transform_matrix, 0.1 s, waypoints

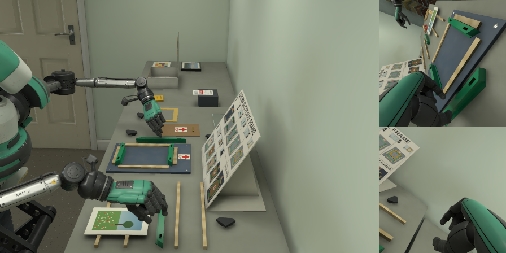R 567 -312 166, 47 4 -88, 88 6 47, 15, tips 15 26 124, 15 69 126, 6 43 74, -10 41 65, -21 39 60. L 526 416 45, 49 -5 -87, 1 100 -5, 13, tips 15 -27 124, 15 -66 126, 7 -43 74, -10 -40 66, -21 -39 60. Base. Camera 642 -1103 760, 1 91 -41, 100 0 2
right matrix: -0.072 0.881 0.467 0.567 0.997 0.062 0.036 -0.312 0.003 0.469 -0.883 0.166; gripper: 0.015; thumb: 0.015 0.026 0.124; index: 0.015 0.069 0.126; middle: 0.006 0.043 0.074; ring: -0.010 0.041 0.065; little: -0.021 0.039 0.060
left matrix: -0.870 0.005 0.493 0.526 -0.021 0.999 -0.048 0.416 -0.493 -0.052 -0.869 0.045; gripper: 0.013; thumb: 0.015 -0.027 0.124; index: 0.015 -0.066 0.126; middle: 0.007 -0.043 0.074; ring: -0.010 -0.040 0.066; little: -0.021 -0.039 0.060
base: 0.000 0.000 0.000

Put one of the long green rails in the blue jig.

right matrix: -0.078 0.884 0.461 0.567 0.997 0.065 0.044 -0.311 0.009 0.463 -0.886 0.165; index: 0.015 0.069 0.125; ring: -0.010 0.041 0.066
left matrix: -0.869 -0.002 0.494 0.526 -0.029 0.999 -0.046 0.416 -0.493 -0.054 -0.868 0.030; gripper: 0.014; thumb: 0.014 -0.026 0.125; index: 0.015 -0.067 0.126; ring: -0.010 -0.041 0.065; little: -0.021 -0.039 0.059
base: 0.000 0.000 0.001
